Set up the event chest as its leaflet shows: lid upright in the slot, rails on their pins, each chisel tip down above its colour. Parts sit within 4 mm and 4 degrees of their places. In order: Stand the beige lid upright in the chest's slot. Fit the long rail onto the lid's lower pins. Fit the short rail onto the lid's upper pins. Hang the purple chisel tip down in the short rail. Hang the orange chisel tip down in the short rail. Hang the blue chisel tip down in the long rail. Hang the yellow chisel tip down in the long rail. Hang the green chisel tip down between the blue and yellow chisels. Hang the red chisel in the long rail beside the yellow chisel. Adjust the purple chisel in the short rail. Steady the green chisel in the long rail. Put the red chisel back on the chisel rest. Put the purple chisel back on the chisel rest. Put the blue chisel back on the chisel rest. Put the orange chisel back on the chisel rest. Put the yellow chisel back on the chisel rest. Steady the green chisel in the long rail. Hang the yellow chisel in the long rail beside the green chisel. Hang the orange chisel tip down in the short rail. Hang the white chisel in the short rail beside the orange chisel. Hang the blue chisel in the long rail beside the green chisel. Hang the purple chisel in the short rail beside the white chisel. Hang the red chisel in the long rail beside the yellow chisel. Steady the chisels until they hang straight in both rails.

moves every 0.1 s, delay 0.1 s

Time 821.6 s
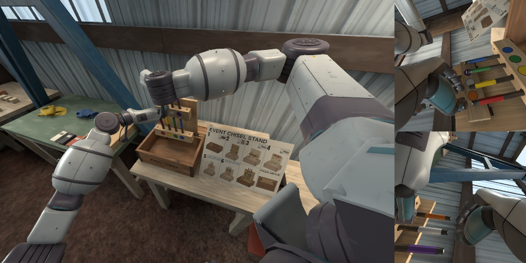C543 R462564405527535590408483535019t521539653i530577655m506578654e582533368 L453600398524526593404521519023t522464654i530421655m506421655e390625252 E468544

hold
hold
hold
R499499499 L499500500
hold
hold
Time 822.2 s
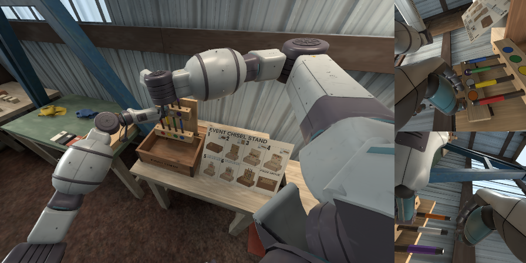C543 R461564404527535590408483535019t521539653i530578655m506578654e582533368 L453600398524526593404521519022t521463654i530421655m506421655e390625252 E468544

hold
R505498499499499500500t500498500i500501500m500502500 L494498500t500501500i500499500m500499500
R511495497499498500500 L486496500500501500500
R520493494498497501500t500496500i500503500m500503500 L475495500t500503500i500497500m500497500
R527494491498496501500t500498500i500501500m500501500 L467497500500502500500t500501500i500499500m500499500
R534495489497495501500t500497500i500504500m500503500 L458498501500502500500t500503500i500497500m500497500
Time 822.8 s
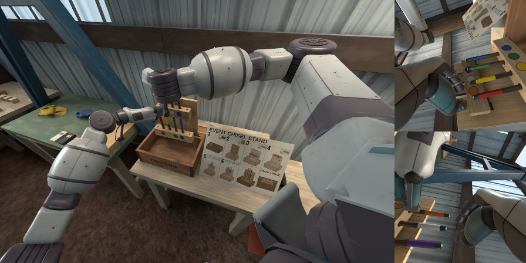C543 R465562403525536590407483533023t521536653i530579655m506580654e588533366 L448598398525526593404521520025t521464654i530419655m506419655e389624252 E468544

R538495489496494501500t500499500i500502500m500501500e552499477 L453498502500502500500t500501500i500499500m500500499e487490500
R540494489496494501500t500496500i500504500m500504500 L450498502500502500500t500504500i500497500m500497500e485487501
R539494488496494501500t500498500i500501500m500501500 L450498502500502501500t500501500i500499500m500499500
R536495489497495501500t500496500i500504500m500504500 L454498501500502501500t500504500i500497500m500496500
R531495491497496501500t501499500i500501500m500501500 L461498501500502500500t500501500i500499500m500499500
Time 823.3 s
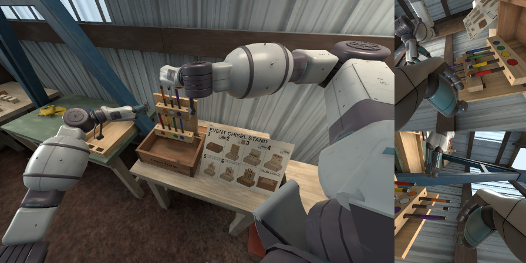C543 R483559397515541590404483524031t521532653i530584655m506584654e614533353 L424597399529525592405521524031t521468654i530416655m506416655e383618251 E468544

R523497494498497500500t501496500i500504500m500504500 L472500501t500504500i500497500m500496500
R515498496499498500500 L481499502i500497500
R507502499499499500500t500497500 L491502501
R502503500 L496504500
R500503501 L500504500
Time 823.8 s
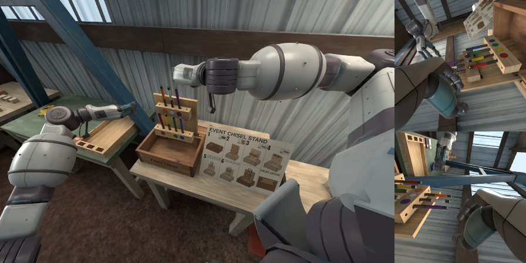C543 R494558393510544589403482519039t522528653i530588655m506588654e627536343 L411597399531525592406521526039t521472654i530412655m506412655e381615253 E468544

hold
hold
hold
R500498500t500499500i500501500m500502500 L499499499
R500496499 L498498498
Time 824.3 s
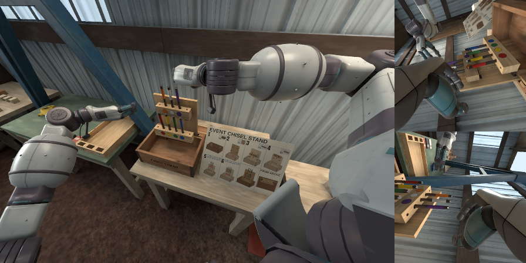C543 R494559393510544589404482520040t521528653i530588655m506588654e628536343 L411597399531525592406521526040t521472654i530412655m506412655e381615253 E468544

R501493499t500495500i500505500m500505500 L497497496t501504500i500496500m500496500
R503492499499501500500t500498500i500501500m500501500 L496498494500499500500t501501500i500499500m500499500
R504491499498501500500t500496500i500504500m500503500 L494499493t500503500i500497500m500497500
R504490499498501501500t500499500i500501500m500501500 L493500492500498500500t500501500i499500500m501500500
R505489498498501501500t500495500i500504500m500504500 L493499491t500504500i500496500m500496500
